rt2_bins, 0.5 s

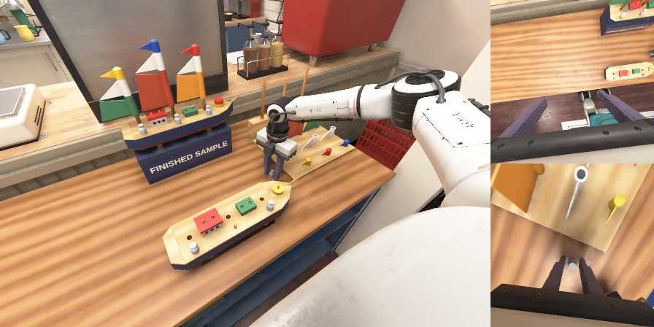R 515 -397 6, 0 0 -100, -97 -25 0, 35. L 433 270 517, 0 0 -100, 0 -100 0, 128. Base. Head -32 44. Camera 139 -44 547, 61 -38 -69, -53 -85 0

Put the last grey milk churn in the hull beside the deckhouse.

0 128 128 132 128 128 128 255 128 128 128 128 128 128 0 128 128 128 128 128
